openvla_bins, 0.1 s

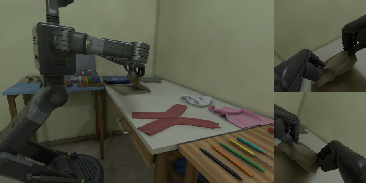R 14 -133 1212, 12 77 62, 72 -50 48, 0, tips 17 39 123, 22 50 126, 2 47 126, -12 45 121, -28 49 109. L -48 -163 1317, 41 90 17, -86 44 -25, 0, tips 17 -35 123, 22 -51 126, 2 -46 125, -13 -48 121, -28 -49 109. Base. Camera 1139, 4 -96 -26

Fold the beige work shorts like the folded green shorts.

127 128 127 128 128 128 0 128 128 128 128 128 128 128 128 128 128 128 128 128 128 128 127 128 127 128 128 128 0 128 128 128 128 128 128 128 128 128 128 128 128 128 128 128 116 130 128
